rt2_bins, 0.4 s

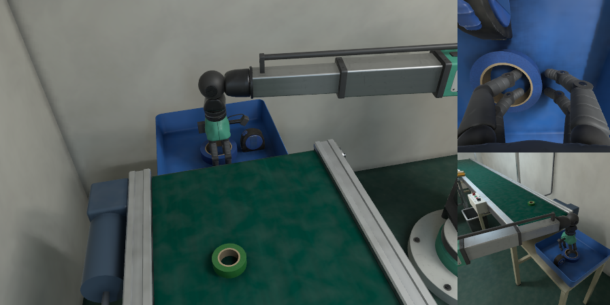R 557 -741 601, 0 0 -100, 71 70 0, 36, tips 19 -26 146, 18 26 147, -18 26 146, -18 -26 146. Camera 1265 -134 1353, -61 -49 -62, -58 81 -7

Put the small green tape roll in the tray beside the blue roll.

0 128 128 147 128 128 128 181 128 128 128 128 128 128 128 128 128 128 128 128
